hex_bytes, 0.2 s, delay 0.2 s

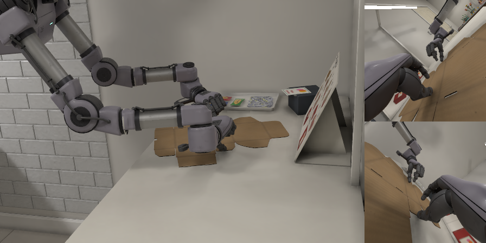R 85 558 1355, 36 76 54, 13 -61 78, 17, tips 14 23 125, 22 66 125, 5 44 74, -11 40 66, -27 38 60. L 78 560 1533, 41 74 -53, -19 64 74, 12, tips 15 -28 124, 22 -66 126, 5 -43 74, -11 -40 66, -27 -38 60. Base. Camera 588, -3 34 94, 100 8 0

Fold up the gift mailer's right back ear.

7FD8947AD8257FA7F2F7D80E8167F7800800800800800800800800800800800800800800800800800800C0B800800800800800800800800800800800800800800800800800800
